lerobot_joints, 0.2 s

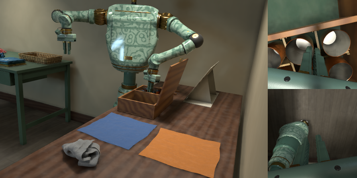R joints 71 84 -75 125 119 -105 76, 328 -381 300, -1 1 -100, -4 -100 -1, 16. L joints 68 45 -115 117 -153 69 25, 304 180 80, 8 -8 -99, -69 -72 0, 5. Torso joints 481. Base. Camera 1782 240 516, -95 -11 -28, -13 99 7
{"right_j1.pos": 71.4, "right_j2.pos": 84.0, "right_j3.pos": -74.8, "right_j4.pos": 125.1, "right_j5.pos": 118.8, "right_j6.pos": -105.1, "right_j7.pos": 76.3, "right_grip.pos": 14, "left_j1.pos": 67.5, "left_j2.pos": 45.1, "left_j3.pos": -115.1, "left_j4.pos": 117.4, "left_j5.pos": -152.9, "left_j6.pos": 69.1, "left_j7.pos": 25.2, "left_grip.pos": 5, "t1.pos": 480.7, "forward.pos": 0.0, "left.pos": 0.0, "turn_left.pos": 0.0}

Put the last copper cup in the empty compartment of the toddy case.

{"right_j1.pos": 71.4, "right_j2.pos": 84.0, "right_j3.pos": -74.8, "right_j4.pos": 125.1, "right_j5.pos": 118.8, "right_j6.pos": -105.1, "right_j7.pos": 76.3, "right_grip.pos": 14, "left_j1.pos": 67.1, "left_j2.pos": 44.9, "left_j3.pos": -115.1, "left_j4.pos": 116.8, "left_j5.pos": -153.1, "left_j6.pos": 68.8, "left_j7.pos": 25.3, "left_grip.pos": 5, "t1.pos": 480.7, "forward.pos": 0.0, "left.pos": 0.0, "turn_left.pos": 0.0}
